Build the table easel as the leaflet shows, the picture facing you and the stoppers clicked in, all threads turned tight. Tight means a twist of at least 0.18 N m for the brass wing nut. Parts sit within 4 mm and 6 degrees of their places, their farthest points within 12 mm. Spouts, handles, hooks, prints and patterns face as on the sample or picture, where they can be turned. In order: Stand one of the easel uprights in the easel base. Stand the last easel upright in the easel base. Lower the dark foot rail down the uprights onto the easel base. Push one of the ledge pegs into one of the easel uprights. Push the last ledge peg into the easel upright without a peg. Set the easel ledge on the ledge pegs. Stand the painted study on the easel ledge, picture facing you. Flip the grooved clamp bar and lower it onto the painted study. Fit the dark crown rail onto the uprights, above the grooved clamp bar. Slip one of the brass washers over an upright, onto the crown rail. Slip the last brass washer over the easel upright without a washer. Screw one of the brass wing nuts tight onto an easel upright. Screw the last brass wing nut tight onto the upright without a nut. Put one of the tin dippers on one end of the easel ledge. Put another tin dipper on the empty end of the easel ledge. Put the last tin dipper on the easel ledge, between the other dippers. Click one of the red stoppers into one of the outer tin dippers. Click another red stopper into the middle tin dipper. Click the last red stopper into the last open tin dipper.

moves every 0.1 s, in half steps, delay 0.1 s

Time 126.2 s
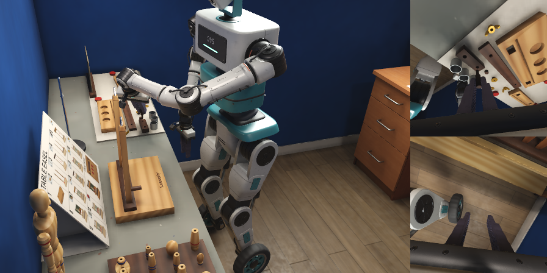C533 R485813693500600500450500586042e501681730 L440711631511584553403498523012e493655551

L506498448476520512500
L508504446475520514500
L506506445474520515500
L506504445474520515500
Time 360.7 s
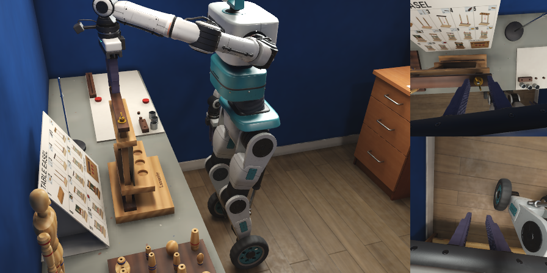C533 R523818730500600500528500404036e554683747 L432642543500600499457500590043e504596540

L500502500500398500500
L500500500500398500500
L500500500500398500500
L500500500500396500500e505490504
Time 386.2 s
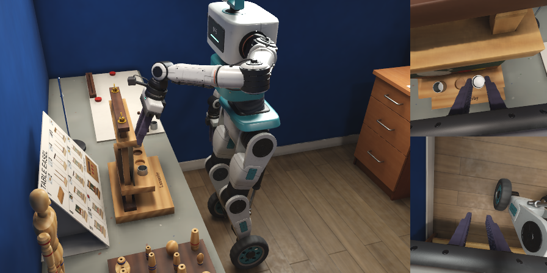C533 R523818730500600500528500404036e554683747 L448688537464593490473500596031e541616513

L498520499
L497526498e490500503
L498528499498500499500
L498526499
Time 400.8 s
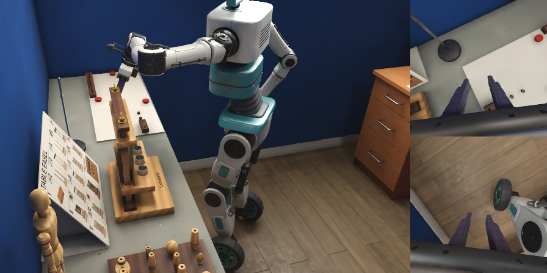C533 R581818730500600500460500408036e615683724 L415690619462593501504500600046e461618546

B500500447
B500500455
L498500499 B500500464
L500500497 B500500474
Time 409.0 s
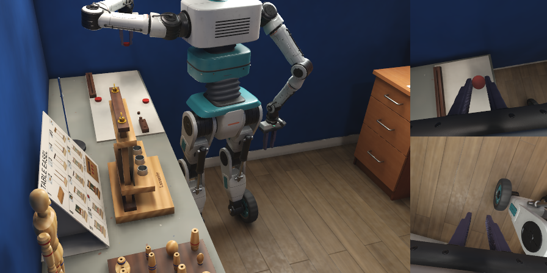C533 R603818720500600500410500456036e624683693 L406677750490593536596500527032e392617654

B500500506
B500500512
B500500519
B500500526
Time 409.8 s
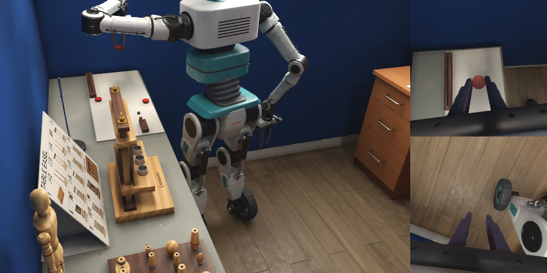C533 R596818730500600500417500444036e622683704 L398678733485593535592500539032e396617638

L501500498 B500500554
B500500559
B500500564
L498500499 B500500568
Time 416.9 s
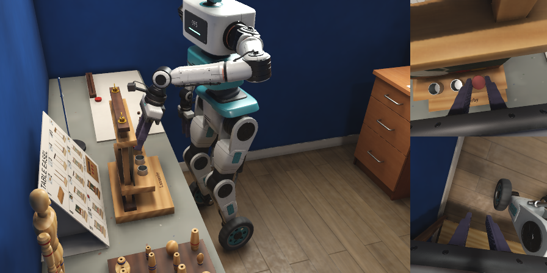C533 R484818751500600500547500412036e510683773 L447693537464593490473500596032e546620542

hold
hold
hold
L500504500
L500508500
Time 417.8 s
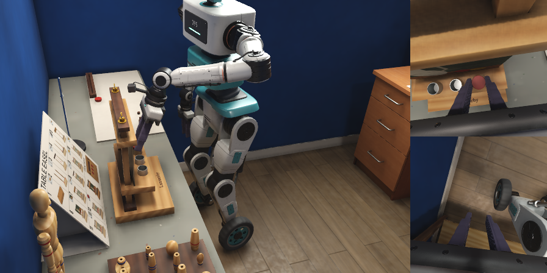C533 R484818751500600500547500412036e510683773 L448695537464593490473500596032e546620542

hold
hold
hold
hold
L503492500
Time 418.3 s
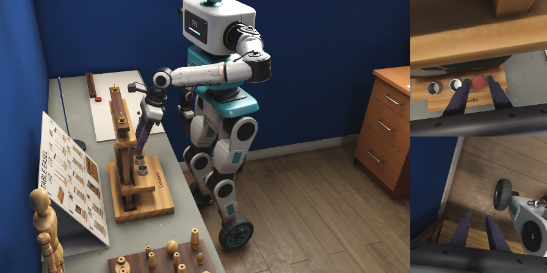C533 R484818751500600500547500412036e510683773 L448695537464593490473500596045e546620542

L505484504
L507474515500502500500
L507466530501506498500
L504464552500510500500
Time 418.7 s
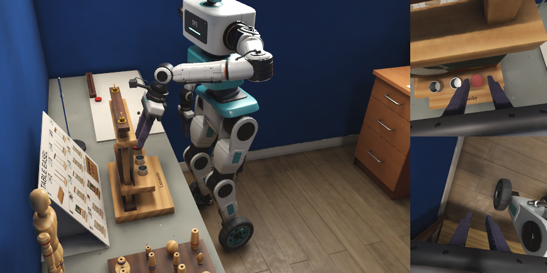C533 R484818751500600500547500412036e510683773 L449690539464593490474500597045e548619542

L500470574500514500500
L495478591500516500500e483482503
L491480600500518500500
L491482603501518498500
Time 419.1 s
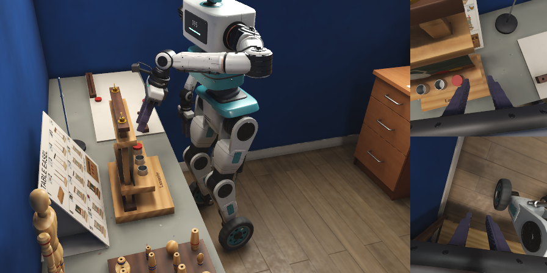C533 R484818751500600500547500412036e510683773 L448684556463593494484501599045e547616542

L490484602503518500500
L490486602502520501500
L490488604500520500500e451476509
L492492606501518498500
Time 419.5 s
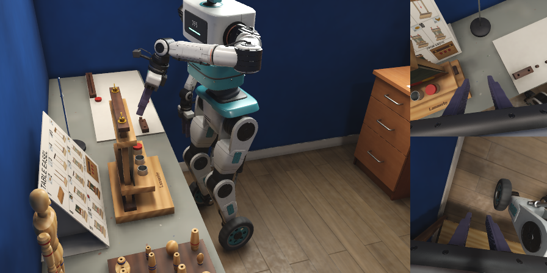C533 R484818751500600500547500412036e510683774 L446680579462593499499500600045e538613543

L490496604503518500500
L491500603502518501500
L493500604500520500500
L492498606500520500500e426480533
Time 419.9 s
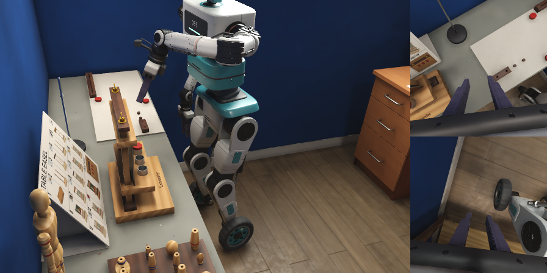C533 R484818751500600500547500412036e510683774 L444680602463593505513500599045e524609546

L490498604502518501500e426482540
L491500603502518501500e429486542
L491502603503520500500e430488548
L491508600501520498500e429496552
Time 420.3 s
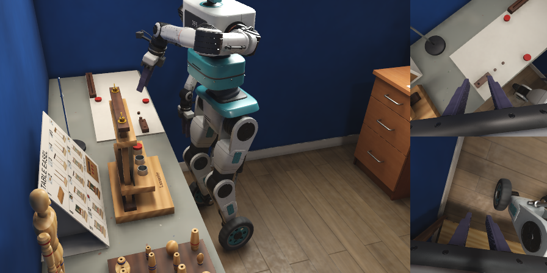C533 R484818751500600500547500412036e510683773 L442680623464593509525500597045e507605555

L490516597500518500500e431506553
L492532591502518501500e438516551
L494548585502518501500e441524553
L495560581502520501500e444532556
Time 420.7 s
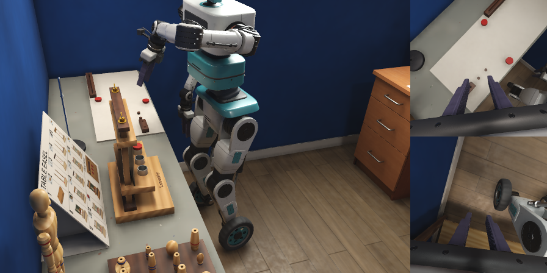C533 R484818751500600500547500412036e510683774 L440685647466593515540500592045e492605567

L493564580502520501500
L495566578502518501500
L495566578500518500500
L495566578500518500500
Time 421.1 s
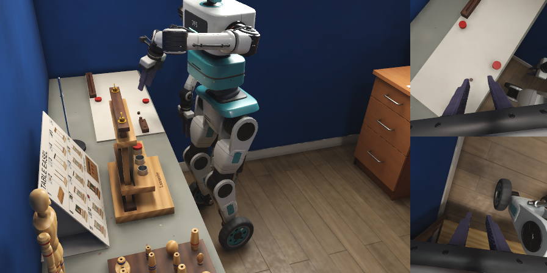C533 R484818751500600500547500412036e510683773 L438700665469593520553500585045e480614580

L495566578502518501500
L496560569502518501500
L496550559502514501500
L496534542502510501500
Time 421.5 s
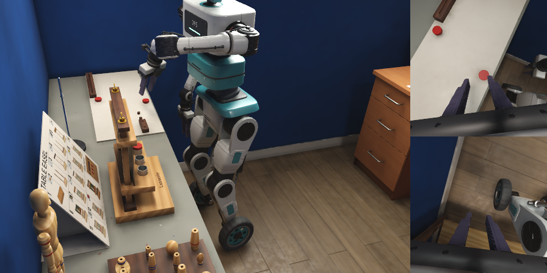C533 R484818751500600500547500412036e510683773 L437713681472593524564500577045e472624594

L498520523500506500500
L498508509
L500502503
hold
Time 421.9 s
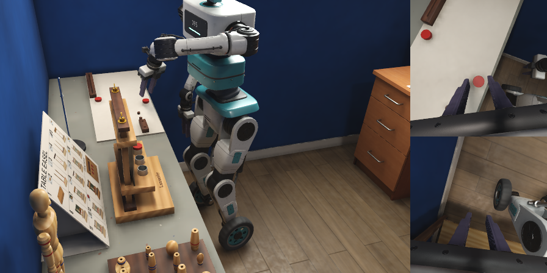C533 R484818751500600500547500412036e510683773 L437717686473593525567500574045e470628600

hold
L498504499
L497510500
L497520500
L498528499
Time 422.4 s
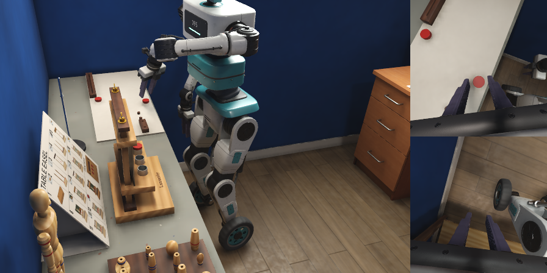C533 R484818751500600500547500412036e510683773 L436719686472593525567500574045e470629600

L498532499
L498530499499500502500
L500522500
L502512501
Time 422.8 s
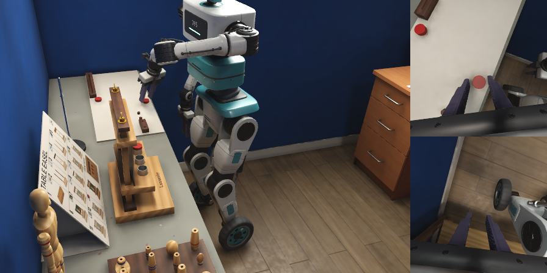C533 R484818751500600500547500412036e510683773 L436726686472593525567500574045e470633602

L500506500
hold
hold
L500498500500500500460
L500498500500500500460
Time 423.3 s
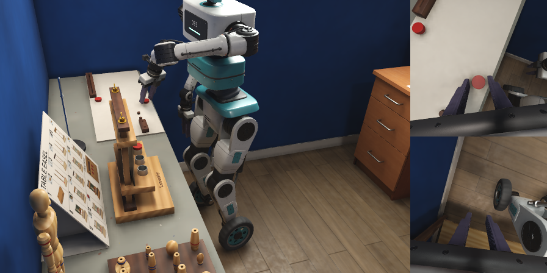C533 R484818751500600500547500412036e510683773 L436727686472593525567500574045e470634602

L500500500500500500460
hold
L500500500500500500467
hold
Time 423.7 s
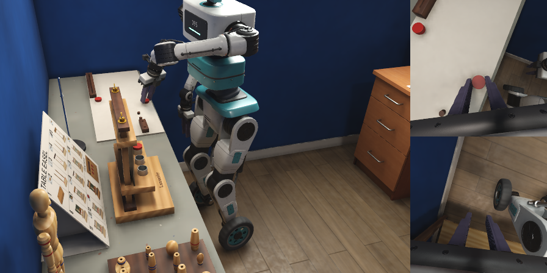C533 R484818751500600500547500412036e510683773 L436727686472593525567500574032e470634602

hold
L500494500
L500486497
L499472494
L501458488500498500500
L503450472500494500500
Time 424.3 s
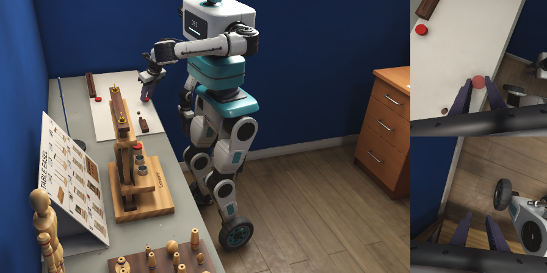C533 R484818751500600500547500412036e510683773 L436723685472593525567500574032e470631601

L504444454501490498500
L504442434501488498500
L507442420500484500500
L508442414498482499500
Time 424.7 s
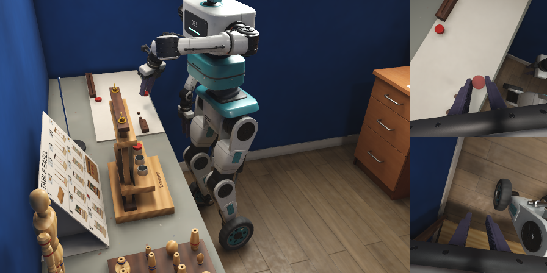C533 R484818751500600500547500412036e510683773 L437711675470593524562500579032e473623591

L507442413498482499500
L507442413500482500500
L508442412500482500500
L506446410498482499500
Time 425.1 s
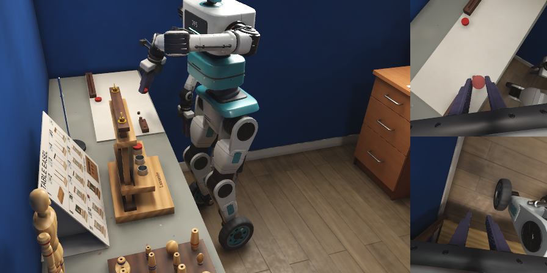C533 R484818751500600500547500412036e510683773 L439698656467592519550500586032e483613575

L506450410498482499500
L507462406498482499500
L510474403498484499500
L508486399500482500500e575494449
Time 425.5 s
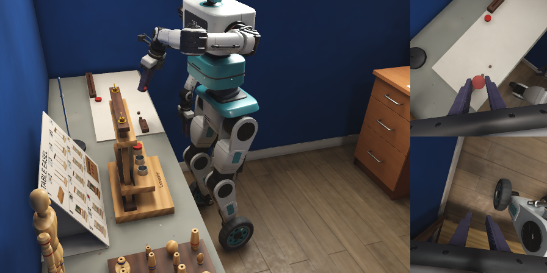C533 R484818751500600500547500412036e510683773 L441687636465592514538500593032e498607561

L507496396500482500500e577500453
L510500396498482499500
L511502394498482499500
L510500393498482499500
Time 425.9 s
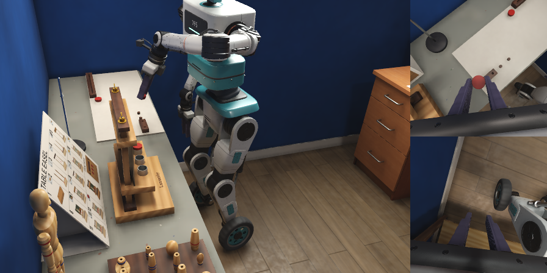C533 R484818751500600500547500412036e510683773 L443685613463593510525500597032e515608550

L508500394500482500500
L508500394500482500500
L510502393498482499500e562510486
L510502396498482499500e557508490
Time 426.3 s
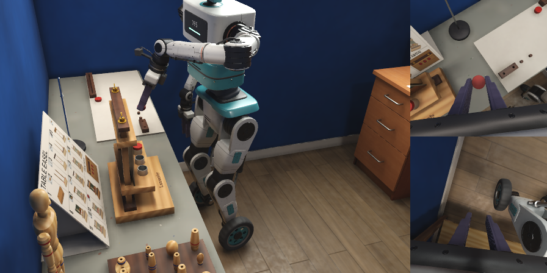C533 R484818751500600500547500412036e510683773 L445685589462592505512499599032e532612544

L508498394497482500500e553512492
L510500393497482500500e546514494
L510500393500482500500e540512497
L508500394500482500500e533506499
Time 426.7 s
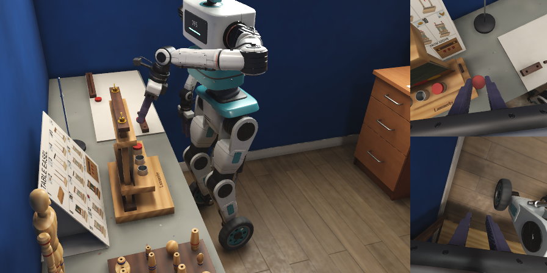C533 R484818751500600500547500412036e510683773 L448685565462593499498500600032e544615542

L508500394497482500500
L510500396497480500500
L510500396500482500500
L510500406500484500500
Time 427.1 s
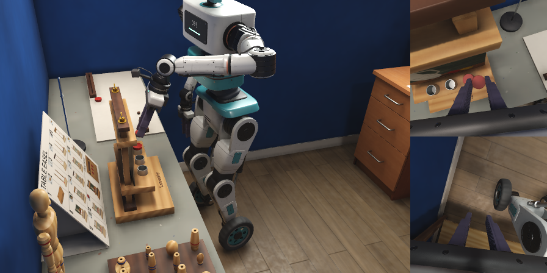C533 R484818751500600500547500412036e511683774 L450685542463593494484500599032e550617542

L507500420497486500500
L504500444497490500500
L502500467500494500500
L501498486
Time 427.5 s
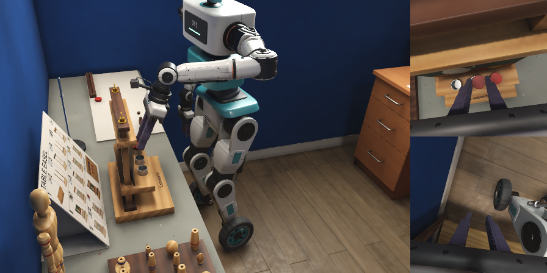C533 R484818751500600500547500412036e510683774 L452685524463593490474500597032e551618542

hold
L500500500
hold
L500502500
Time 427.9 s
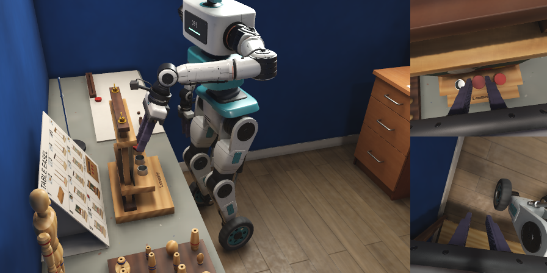C533 R484818751500600500547500412036e510683774 L452685522464593490473500596032e551618542

L500508500
L497518500500498500500
L497526500
L497530500498500499500
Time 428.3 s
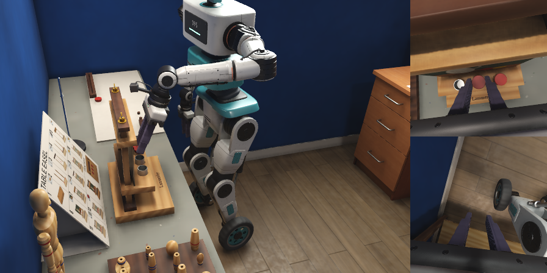C533 R484818751500600500547500412036e510683774 L452688522464593490472500596032e550619542

L500526500
L500520500
L503520500
L503522500e496500499
